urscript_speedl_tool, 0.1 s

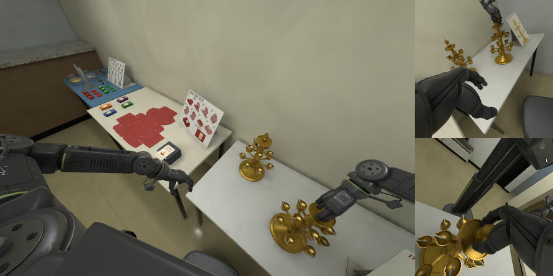R 418 542 150, 0 100 0, -88 0 -48, 34, tips 13 16 105, 20 63 106, 6 62 105, -8 33 55, -18 33 49. L -103 559 238, 13 94 -32, -93 0 -37, 50, tips 13 -8 105, 20 -70 105, 5 -71 105, -8 -34 55, -18 -33 50. Base. Camera 1583, 0 72 70, 100 0 0

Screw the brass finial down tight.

speedl(in_tool([0.000, 0.000, 0.000, 0.00, 0.00, 0.00]), a=5) # right
rq_move(180) # right
set_thumb([0.000, 0.030, 0.000]) # right
set_index([0.000, -0.020, 0.000]) # right
set_middle([0.000, -0.020, 0.000]) # right
set_ring([0.000, 0.000, 0.000]) # right
set_little([0.000, 0.000, 0.000]) # right
speedl(in_tool([0.000, 0.000, 0.000, 0.00, 0.00, 0.00]), a=5) # left
rq_move(97) # left
set_thumb([0.000, 0.000, 0.000]) # left
set_index([0.000, 0.000, 0.000]) # left
set_middle([0.000, 0.000, 0.000]) # left
set_ring([0.000, 0.000, 0.000]) # left
set_little([0.000, 0.000, 0.000]) # left
set_base([0.000, 0.000, 0.00])
